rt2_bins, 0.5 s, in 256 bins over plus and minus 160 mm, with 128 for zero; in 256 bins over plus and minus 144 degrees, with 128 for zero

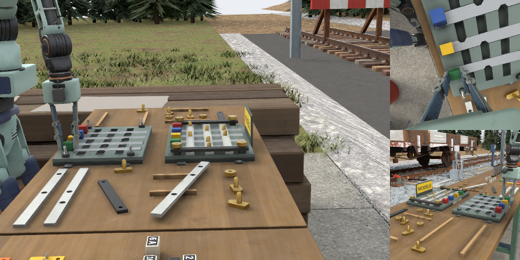R 313 -323 49, 3 0 -100, 100 -1 3, 29. Base. Camera 676 -1828 439, 1 97 -24, 100 -1 -2

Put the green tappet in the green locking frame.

0 128 128 126 128 129 128 180 128 128 128
